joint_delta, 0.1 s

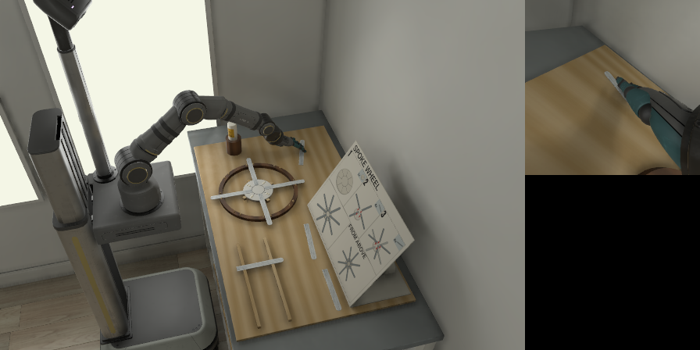R joints -11 45 4 84 2 20 16, 599 166 19, -13 21 -97, 99 1 -14, 24, tips 47 88 62, 22 120 81, 3 128 87. Torso joints 521. Base. Camera 199 -1287 1330, 16 71 -69, 97 -23 -2

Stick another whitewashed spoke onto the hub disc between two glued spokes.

R466500461454477535520499t501500500i500500500m500500500 B500500500
